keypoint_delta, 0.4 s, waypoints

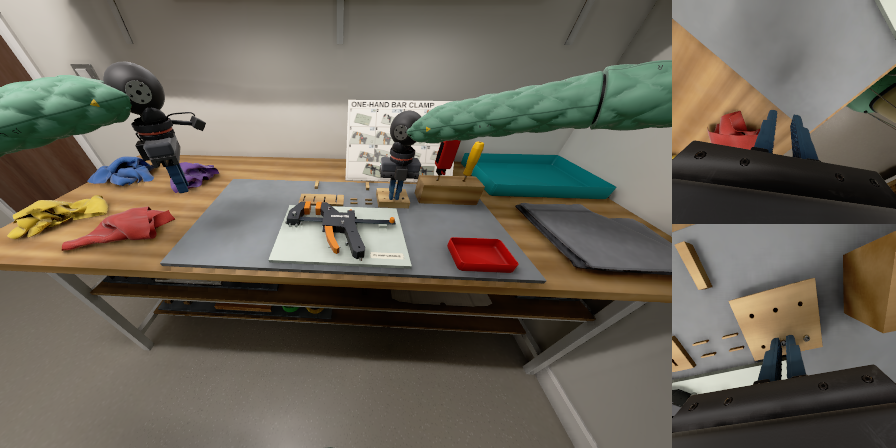R 190 387 626, 0 100 0, 100 0 -7, 8. L -386 279 500, 0 100 0, 45 0 -89, 21. Base. Head 3 38. Camera 435, 0 63 78, 100 0 0

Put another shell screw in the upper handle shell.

R501486500507500500491500501 L500500501501500499501500499 B500500500
